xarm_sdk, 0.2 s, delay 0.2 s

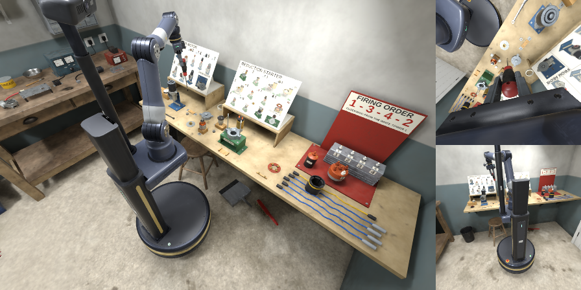R 445 191 1247, 3 -16 -99, 59 80 -11, 31. Base. Camera -321 -719 1771, 53 44 -73, 63 -77 0
arm.set_servo_cartesian([445.2, 191.5, 1246.5, -173.5, 6.6, 144.2])
arm.set_gripper_position(240)
base.move(0.0, 0.0, 0.0)

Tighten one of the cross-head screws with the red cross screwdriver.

arm.set_servo_cartesian([449.5, 296.5, 1213.1, -180.0, 3.7, 160.7])
arm.set_gripper_position(170)
base.move(0.0, -0.1, 0.0)
